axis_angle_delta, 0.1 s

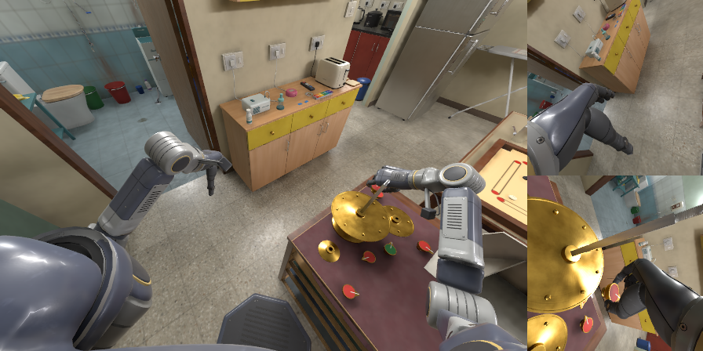R 588 -321 993, 41 -12 -90, 27 96 0, 21, tips 15 23 124, 16 71 125, 7 45 63, -10 43 56, -22 42 51. L 442 242 1081, 0 0 -100, -100 0 0, 96, tips 15 12 123, 21 -106 124, 4 -106 125, -13 -107 122, -28 -104 102. Base. Head 12 49. Camera 109 16 1529, 64 14 -76, 21 -98 0

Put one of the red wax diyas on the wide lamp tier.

right position: -0.4 2.9 0.3; rotation: 0.04 0.02 1.00 8.7; gripper: 0.6; thumb: 0.1 1.3 -0.3; index: 0.1 -1.2 -0.2; middle: 0.0 0.0 0.0; ring: 0.0 0.0 0.0; little: 0.0 0.0 0.0
left position: 0.0 0.0 0.0
base: 0.0 0.0 0.0
